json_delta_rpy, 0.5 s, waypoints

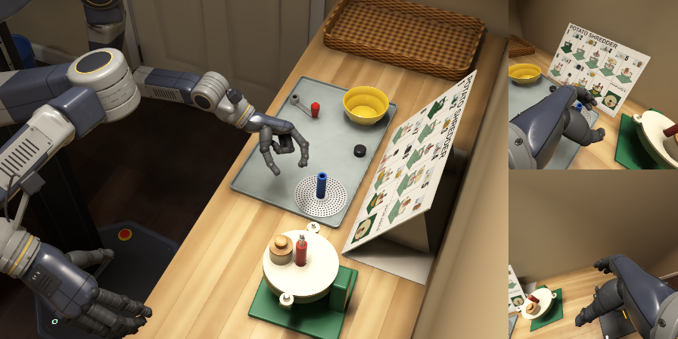R 524 -319 1220, 31 60 -74, 88 -47 -1, 96, tips 15 -12 123, 21 106 124, 4 106 125, -13 107 122, -28 104 102. L 540 182 963, 61 -51 -60, -64 -77 0, 47, tips 15 -17 124, 24 -80 125, 7 -78 125, -10 -40 66, -21 -39 59. Base. Camera 917 -597 1997, -33 55 -77, 87 48 -3

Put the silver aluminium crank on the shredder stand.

{"right": {"position": {"x": -0.1, "y": 0.3, "z": 0.1}, "rotation": {"roll": -0.1, "pitch": 0.0, "yaw": 0.0}}, "left": {"position": {"x": -38.8, "y": 117.3, "z": -23.1}, "rotation": {"roll": 0.4, "pitch": 0.4, "yaw": -2.2}, "grip": 0.35, "thumb": {"thumb_x": 0.0, "thumb_y": -8.8, "thumb_z": -1.0}, "index": {"index_x": 0.0, "index_y": 7.3, "index_z": 0.1}, "middle": {"middle_x": 0.0, "middle_y": 6.9, "middle_z": -1.0}, "ring": {"ring_x": 0.0, "ring_y": -0.5, "ring_z": -1.6}, "little": {"little_x": -0.2, "little_y": -0.5, "little_z": -0.7}}}
